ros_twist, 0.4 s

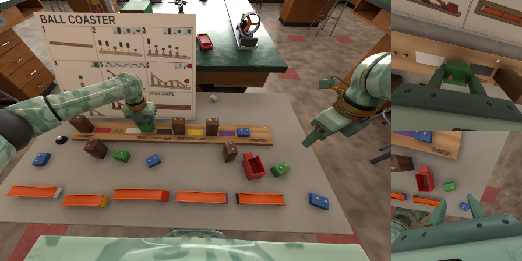R 397 -340 955, -1 -1 -100, 42 -91 0, 50. L 540 220 816, 0 -1 -100, -1 -100 1, 50. Base. Head 1 54. Camera 157 2 1320, 59 1 -81, 2 -100 0

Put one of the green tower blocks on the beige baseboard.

right_twist: {linear: {x: 0.000, y: 0.000, z: 0.000}, angular: {x: 0.00, y: 0.00, z: 0.00}}
right_gripper: {position: 0.050}
left_twist: {linear: {x: 0.000, y: -0.001, z: -0.028}, angular: {x: 0.00, y: 0.01, z: 0.00}}
left_gripper: {position: 0.036}
cmd_vel: {linear: {x: 0.000, y: 0.000}, angular: {z: 0.000}}
head: {pan: 0.00, tilt: 0.00}
